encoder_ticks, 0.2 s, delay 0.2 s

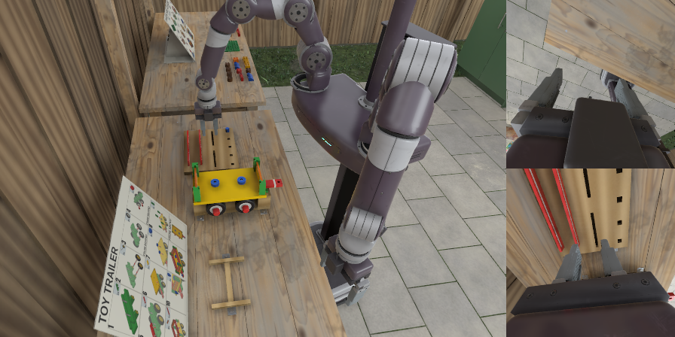R joints 24 27 50 83 1 20 -100, 387 -333 908, -1 1 -100, -97 26 1, 36. L joints 41 37 5 121 0 17 -40, 319 411 981, 0 0 -100, 1 -100 0, 94. Torso joints 808. Base. Camera 673 668 1693, -31 -65 -69, -91 41 3
2323,2356,2614,2997,2058,2279,910,36,2512,2464,2109,3424,2045,2241,1592,94,808,0,0,2048

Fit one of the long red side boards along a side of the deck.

2423,2549,2548,2820,2050,2322,817,36,2512,2464,2110,3424,2044,2241,1592,94,808,0,0,2048
